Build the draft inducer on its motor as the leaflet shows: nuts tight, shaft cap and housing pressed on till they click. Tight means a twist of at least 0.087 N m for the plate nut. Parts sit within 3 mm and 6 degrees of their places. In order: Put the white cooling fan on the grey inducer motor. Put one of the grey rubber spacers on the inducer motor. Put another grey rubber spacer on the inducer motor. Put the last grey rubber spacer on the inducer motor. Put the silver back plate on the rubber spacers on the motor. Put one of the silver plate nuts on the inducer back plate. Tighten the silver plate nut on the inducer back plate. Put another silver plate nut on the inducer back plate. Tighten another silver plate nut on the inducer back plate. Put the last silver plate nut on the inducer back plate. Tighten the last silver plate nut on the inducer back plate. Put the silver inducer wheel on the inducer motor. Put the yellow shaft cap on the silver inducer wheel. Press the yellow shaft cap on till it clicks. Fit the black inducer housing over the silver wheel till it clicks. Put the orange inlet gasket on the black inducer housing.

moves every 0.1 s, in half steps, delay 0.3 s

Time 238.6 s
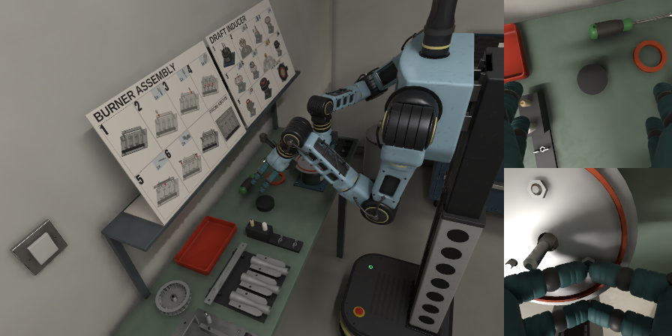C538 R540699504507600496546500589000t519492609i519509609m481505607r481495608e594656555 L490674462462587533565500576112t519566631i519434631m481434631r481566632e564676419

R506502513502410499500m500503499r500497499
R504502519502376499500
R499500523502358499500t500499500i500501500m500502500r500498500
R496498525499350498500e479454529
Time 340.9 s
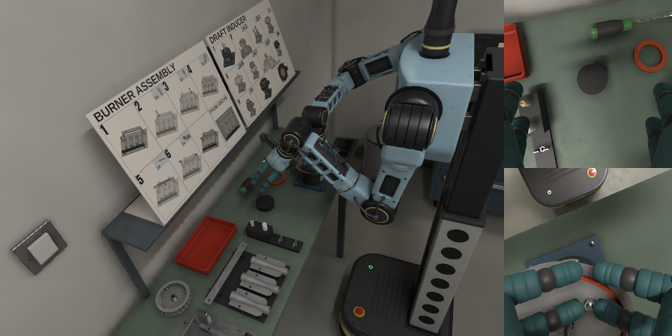C538 R533699490506600495439500421006t519489609i519511609m481512609r481489609e575639554 L490674462462587533565500576112t519566631i519434631m481434631r481566632e564676419

hold
hold
Rt500505500i500495500m500495500r500505500
hold
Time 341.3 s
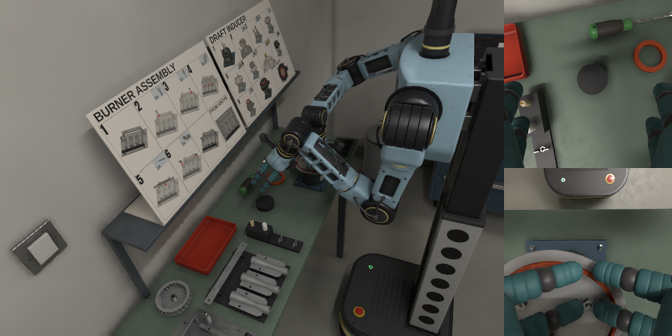C538 R533699490507600496455500411006t519489609i519511609m481512609r481489609e575638554 L490674462462587533565500576112t519566631i519434631m481434631r481566632e564676419

R502500499t500505500i500495500m500495500r500505500
Rt500501500i500499500m500499500r500501500
Rt500502498i500497497m500495496r500504496
Rt500502497i500496496r500505495
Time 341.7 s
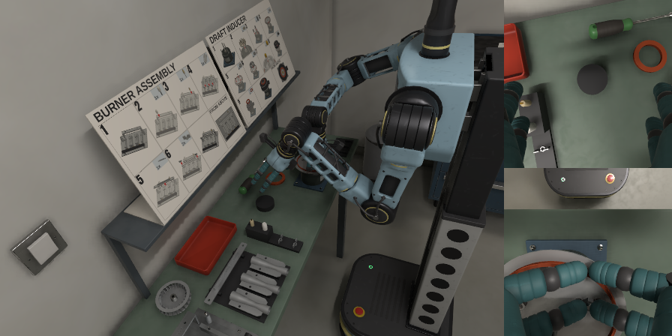C538 R533699490507600496455500411000t519493609i519507609m481509610r481492610e575638554 L490674462462587533565500576112t519566631i519434631m481434631r481566632e564676419

R502502499500506500500t500504497i500494496m500493495r500507495
R498500494500538500500i500494496m500492495r500508495
R493500490500576500500t500504498
R489500488500608500500i500494496m500491494r500509494
R486500488500624500500t500504497i500493495e509522491
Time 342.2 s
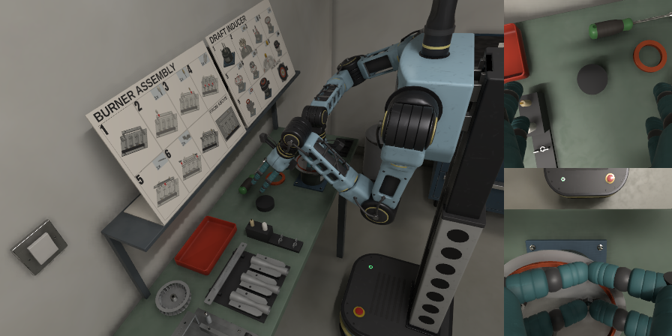C538 R533699490507600496453500412000t519494608i519506608m481509609r481492609e575638554 L490674462462587533565500576112t519566631i519434631m481434631r481566632e564676419

R483500490500628500500t500504497m500490493r500510493
R483502493498626501500i500492494m500489492
R483502497498614501500t500505497r500511492
R486502500498600501500t500505496i500491493m500488491r500512491
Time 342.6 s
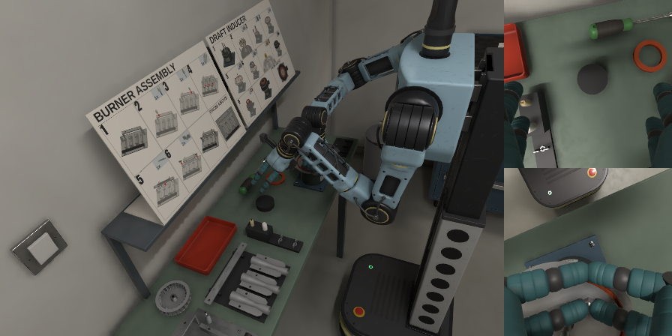C538 R531699488504600494414500449000t519494608i519506608m481509609r481492609e576642552 L490674461462587533565500576112t519566631i519434631m481434631r481566632e564676419

R490502502498588501500t500506496
R491502504500582500500i500490493m500487490r500513490
R492502506500578500500t500506495i500490492m500486489
R493502507500578500500t500507495r500514489
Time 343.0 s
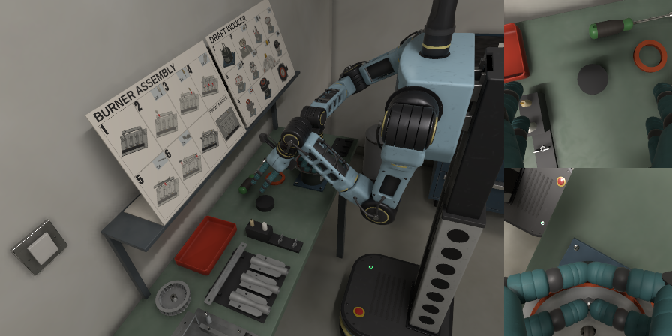C538 R528699487500600492400500507000t519495608i519505608m481509610r481492609e577646551 L490674461462587533565500576112t519566631i519434631m481434631r481566632e564676419

R493502507500578500500i500489491m500485488r500514488e509514496
R494502509498578501500t500507494m500485487
R495502511500578503500i500488490m500484487r500515487
R495502511500574503500t500508493i500488489m500483485r500516486
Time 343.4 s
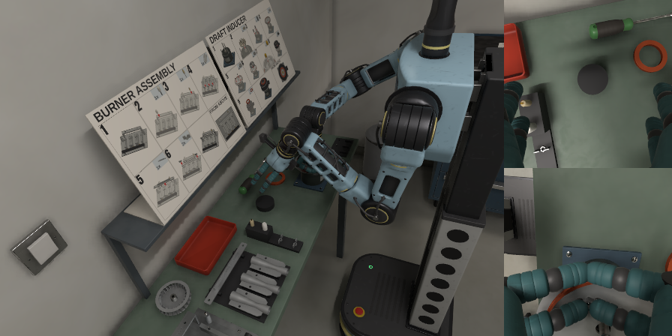C538 R526699488497600493412500547000t519495608i519505608m481509610r481492610e579648549 L490674461462587533565500576112t519566631i519434631m481434631r481566632e564676419

R497502507501556502500i500487489
Ri500487488m500482484r500517484
R501502502500514500500
hold
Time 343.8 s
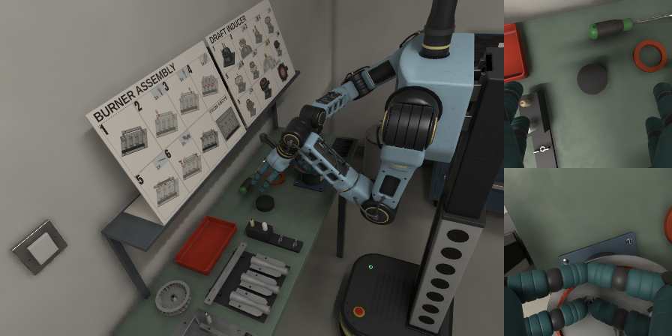C538 R525699490494600495438500578000t519495607i519505607m481509610r481492610e580651548 L490674461462587533565500576112t519566631i519434631m481434631r481566632e564676419

hold
Ri500487489r500517485
R503500498500496500500t500504496i500492493m500487489r500512489
R505500497500480500500t500497499i500501498m500496495r500503495
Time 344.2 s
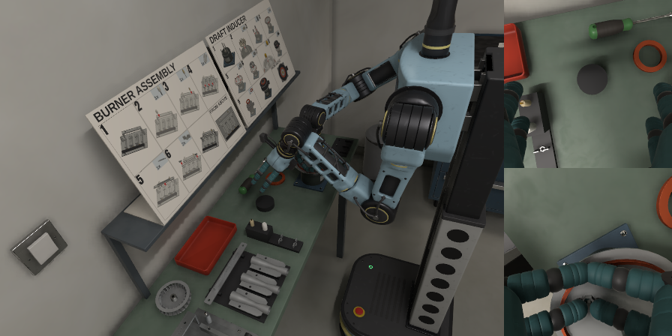C538 R525699490494600496446500584000t519495607i519505607m481509610r481492610e580651548 L490674462462587533565500576112t519566631i519434631m481434631r481566632e564676419

R507500495500462500500t500492502i500508502m500504499r500495499
R509500491498446501500t500492502i500509502m500505499r500494499
R509498491498442501500m500506500r500493500
R507498493498456501500m500503501r500496501
R505498497500474500500m500501500
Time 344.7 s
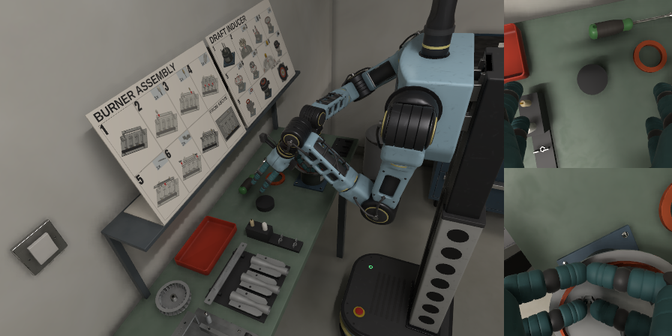C538 R525699490494600495437500577002t519490608i519508607m481510608r481491608e580650548 L490674462462587533565500576112t519566631i519434631m481434631r481566632e564676419

hold
Rr500501500
hold
hold
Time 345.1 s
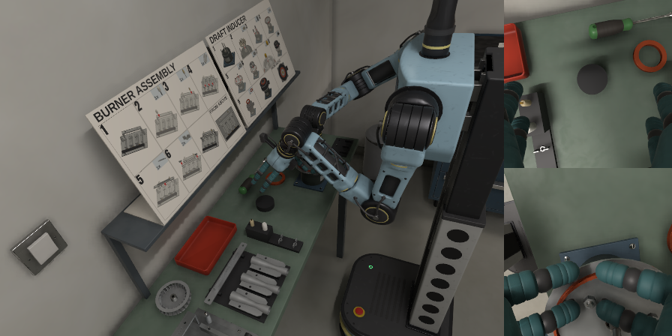C538 R526699489495600494421500561011t519486609i519514609m481514609r481485609e579649549 L490674462462587533565500576112t519566631i519434631m481434631r481566632e564676419

R502500499500496500500t500501499i500498499m500498499r500502499
R502500499500488500500t500504497i500493496m500494496r500506496
R505500497500460500500t500502499i500497499m500497499r500503499
R511500495500428500500t500505498i500493496m500493496r500507496e490478510
R517500493500400500500t500500501i500499501m500499501r500501501e486472512
